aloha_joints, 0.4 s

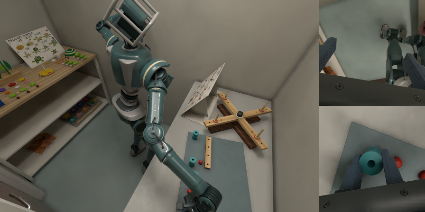R joints 111 138 -103 53 -118 91 117, -188 -727 63, -28 11 -95, 32 95 1, 31. L joints 154 85 -119 125 -65 115 -136, 284 362 351, 1 1 -100, -1 -100 -1, 110. Torso joints 432. Base. Camera -358 -762 865, 43 56 -71, 79 -61 0
[2.691, 1.479, -2.077, 2.178, -1.129, 2.007, -2.378, 1.00, 1.930, 2.400, -1.791, 0.918, -2.064, 1.586, 2.048, 0.28, 0.432, 0.000, 0.000, 0.000]

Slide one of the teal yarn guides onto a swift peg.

[2.691, 1.478, -2.076, 2.177, -1.128, 2.007, -2.378, 1.00, 1.800, 2.461, -1.678, 1.229, -2.022, 1.688, 2.002, 0.23, 0.431, 0.000, 0.000, 0.000]
